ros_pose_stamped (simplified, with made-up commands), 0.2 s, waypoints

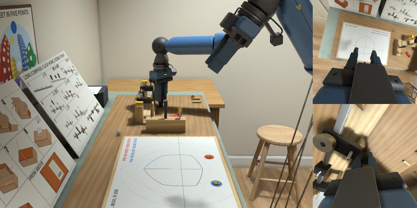R 591 -317 54, 0 1 -100, -71 -70 -1, 23. L 458 257 320, 59 0 -81, 0 -100 0, 40. Base. Camera 574 1010 475, 3 -95 -32, -100 -3 -1
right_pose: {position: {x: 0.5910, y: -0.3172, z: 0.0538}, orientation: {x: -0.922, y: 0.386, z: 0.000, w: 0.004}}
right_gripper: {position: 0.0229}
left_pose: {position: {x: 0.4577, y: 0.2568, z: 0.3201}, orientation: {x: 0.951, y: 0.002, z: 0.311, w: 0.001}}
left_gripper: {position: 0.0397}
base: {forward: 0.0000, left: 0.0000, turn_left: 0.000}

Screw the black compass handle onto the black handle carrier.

right_gripper: {position: 0.0004}
left_pose: {position: {x: 0.4576, y: 0.2568, z: 0.3201}, orientation: {x: 0.950, y: 0.002, z: 0.311, w: 0.001}}
base: {forward: 0.0002, left: 0.0000, turn_left: 0.000}
